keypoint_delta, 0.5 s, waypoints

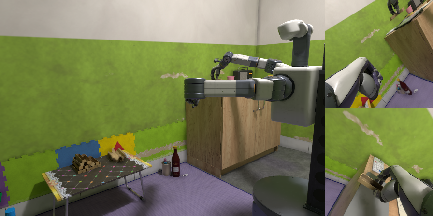R 426 137 1887, -8 98 16, -43 -18 88, 18, tips 15 29 125, 24 62 126, 6 62 126, -10 41 61, -21 40 55. L 196 284 1496, -8 88 46, 14 47 -87, 0, tips 21 -44 80, 17 -48 124, 6 -43 75, -10 -40 66, -22 -39 60. Base. Camera 966, -1 19 98, 100 3 0

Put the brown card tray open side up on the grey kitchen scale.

R500499499493497513506502487t500506499i499497500m500497499r500500500l500500500 L500500499500499501500499500t500500500i500500500m500500500r500501501l500500500 B499470500
